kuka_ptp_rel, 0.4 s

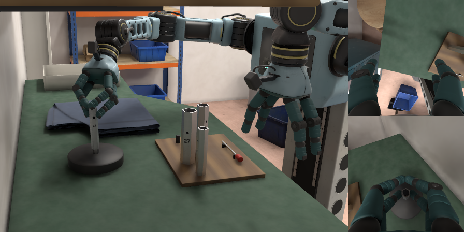R joints 95 27 -90 66 -80 46 -99, 692 -40 141, 50 54 -67, 72 -69 -2, 0, tips 19 -8 129, 19 5 128, -19 13 131, -19 -14 131. L joints 125 59 -113 91 -72 98 -60, 486 334 165, 0 0 -100, 0 -100 0, 112, tips 19 66 131, 19 -66 131, -19 -66 131, -19 66 131. Torso joints 562. Camera 1014 790 436, -52 -79 -33, -84 54 3

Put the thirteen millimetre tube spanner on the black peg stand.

R: PTP_REL {A1 -0.74, A2 0.28, A3 -0.27, A4 0.45, A5 -0.40, A6 -0.84, A7 0.04}
R: GRIP(11.7)
R: SET_thumb({thumb_x 0.0, thumb_y -11.0, thumb_z 2.2})
R: SET_index({index_x 0.0, index_y 12.0, index_z 3.2})
R: SET_middle({middle_x 0.0, middle_y 12.5, middle_z 4.3})
R: SET_ring({ring_x 0.0, ring_y -12.7, ring_z 4.6})
